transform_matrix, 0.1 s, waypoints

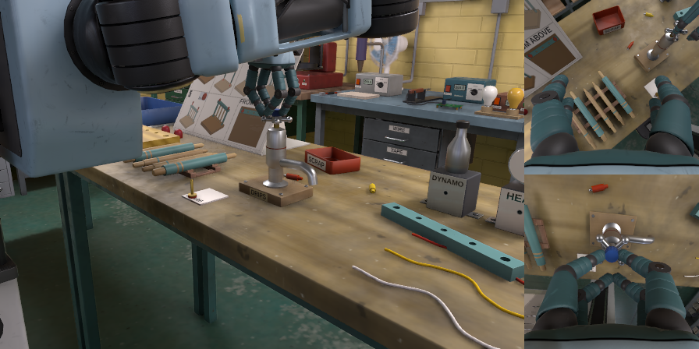R 427 -41 1037, 0 0 -100, 10 -100 0, 13, tips 19 -15 131, 19 15 131, -19 8 128, -19 -5 128. L 415 209 1115, 46 -36 -81, -62 -78 0, 112, tips 19 66 131, 19 -66 131, -19 -66 131, -19 66 131. Base. Camera -170 -652 1174, 65 69 -30, 73 -68 1
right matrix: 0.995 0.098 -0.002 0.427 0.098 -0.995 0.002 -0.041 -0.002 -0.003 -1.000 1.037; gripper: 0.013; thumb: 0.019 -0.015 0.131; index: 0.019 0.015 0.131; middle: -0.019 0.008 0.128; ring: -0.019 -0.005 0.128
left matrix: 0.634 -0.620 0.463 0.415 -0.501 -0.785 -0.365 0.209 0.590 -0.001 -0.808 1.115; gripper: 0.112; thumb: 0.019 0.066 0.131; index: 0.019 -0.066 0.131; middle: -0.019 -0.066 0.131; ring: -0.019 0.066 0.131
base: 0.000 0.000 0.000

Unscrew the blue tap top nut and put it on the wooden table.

right matrix: 0.724 0.690 0.004 0.432 0.690 -0.724 0.004 -0.051 0.005 0.000 -1.000 1.037; gripper: 0.000; thumb: 0.019 -0.006 0.127; index: 0.019 0.002 0.126; middle: -0.019 0.002 0.126; ring: -0.019 0.001 0.125
left matrix: 0.634 -0.619 0.463 0.416 -0.501 -0.785 -0.364 0.209 0.589 -0.001 -0.808 1.115
